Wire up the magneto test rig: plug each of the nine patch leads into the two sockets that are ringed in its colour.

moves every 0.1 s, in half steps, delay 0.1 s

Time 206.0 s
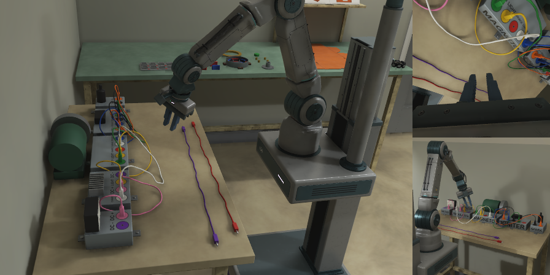C529 R479659556480593529418467548019e561556565

R526502618527478481500
R527502620529476481500
R527502620529476481500
R526506618529478481500
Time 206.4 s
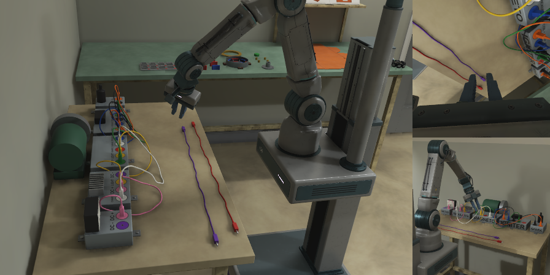C529 R485659581486588545408471527019e563555569

R523522613529478481500
R519544604529476481500
R513572581527476481500
R505592554527476481500
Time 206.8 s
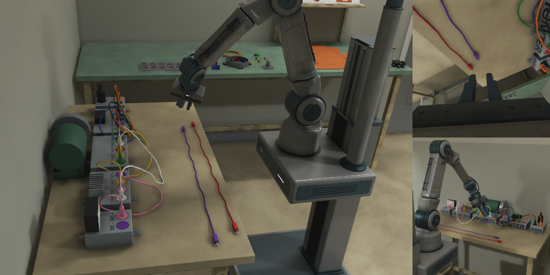C529 R489665603488579560402481506019e556557570

R498592530529476481500
R497578516527478481500
R499552509522482485500
R500532506517486489500
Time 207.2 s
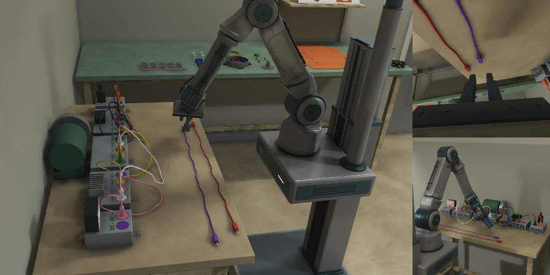C529 R489683609488568572401495488019e539567563

R499514503511492494500
hold
hold
hold
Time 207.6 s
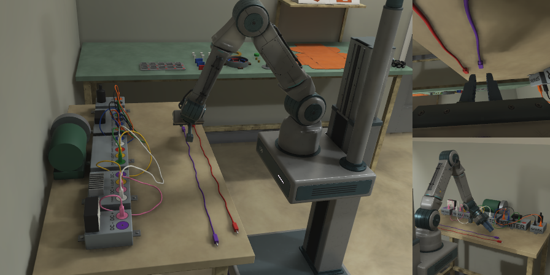C529 R489686610487564576402500482019e536570561

R498518518
R495534534
R492538537
R493532528498500501500
